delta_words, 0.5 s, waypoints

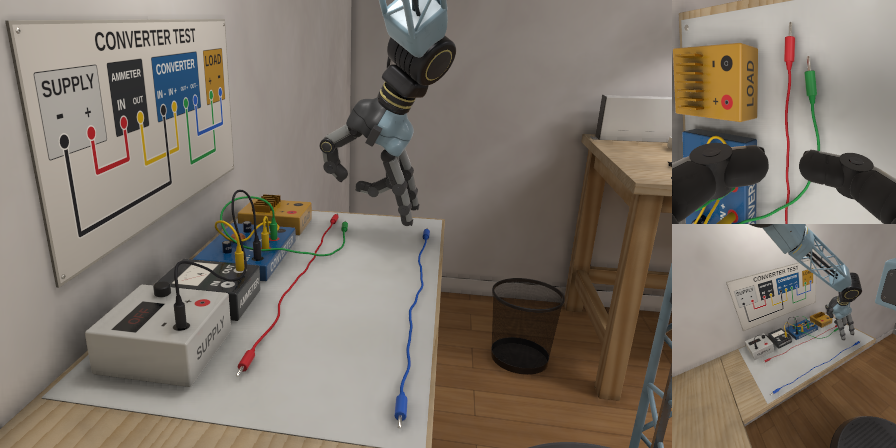R 27 292 1007, -39 87 29, 87 46 -20, 21, tips 0 -23 158, 30 124 157, 0 21 160, -30 124 157. Camera 408, 0 35 94, 100 0 0

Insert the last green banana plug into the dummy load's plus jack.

R left 1 down 41 away 36 tipaway 18 ccw 12 tipright 24 open 1t500499500m500501500r500500500
